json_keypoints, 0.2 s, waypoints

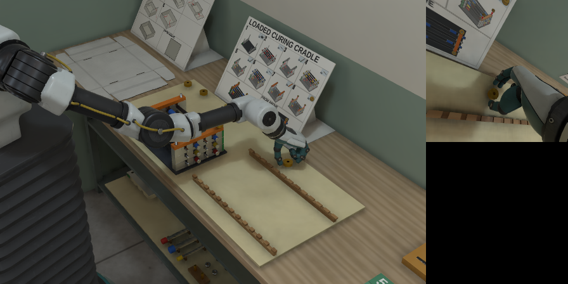R 611 -524 33, 0 0 -100, 87 -49 0, 40, tips 15 19 124, 24 75 126, 6 75 125, -10 40 66, -22 39 59. Base. Camera -617 -1262 1138, 62 52 -59, 64 -77 0
{"arm": {"points": [611.6, -524.4, 153.0, 585.0, -509.5, 33.1, 637.4, -539.2, 32.9], "thumb": [14.6, 19.4, 124.3], "index": [23.7, 74.6, 125.6], "middle": [6.0, 74.6, 125.3], "ring": [-10.0, 40.2, 66.0], "little": [-21.6, 39.3, 59.4]}, "base": [0.0, 0.0, 0.000]}

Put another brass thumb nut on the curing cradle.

{"arm": {"points": [611.8, -524.0, 145.5, 585.4, -509.3, 25.6, 637.5, -538.8, 25.4], "thumb": [14.7, 19.3, 124.3], "ring": [-10.1, 40.2, 65.8], "little": [-21.4, 39.3, 59.5]}, "base": [0.1, 0.0, 0.000]}
